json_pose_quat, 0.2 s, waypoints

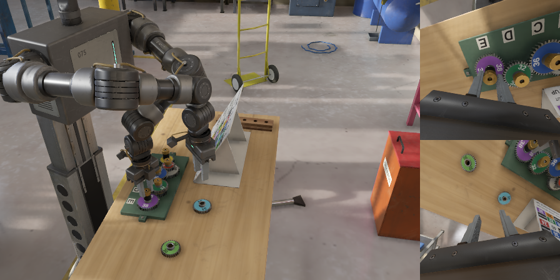R 540 -55 225, 0 0 -100, -84 54 0, 41. L 323 -81 78, 0 0 -100, 18 98 0, 28. Base. Camera 1032 -856 988, -41 72 -56, 88 48 -2
{"right": {"position": [0.540, -0.055, 0.225], "rotation": [0.000, 0.479, -0.878, 0.001], "gripper": 0.041}, "left": {"position": [0.323, -0.081, 0.078], "rotation": [0.000, 0.092, 0.996, -0.001], "gripper": 0.028}, "base": [0.000, 0.000, 0.000]}

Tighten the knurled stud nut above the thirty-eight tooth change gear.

{"right": {"position": [0.540, -0.055, 0.224]}, "left": {"position": [0.324, -0.081, 0.078], "rotation": [0.001, 0.089, 0.996, -0.001], "gripper": 0.039}}
